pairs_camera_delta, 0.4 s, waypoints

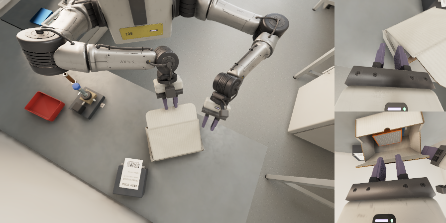R 12 -30 605, 11 78 62, 98 -20 8, 27. L 168 55 634, -28 88 38, -92 -36 16, 26. Base. Camera 1570, 1 -33 -95

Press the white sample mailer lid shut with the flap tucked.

R: position x=+0 y=+0 z=+0 | L: position x=-6 y=+44 z=-14 rotation rx=+9.2 ry=+9.0 rz=+12.2 | base forward=+0 left=+0 turn_left=+0.0
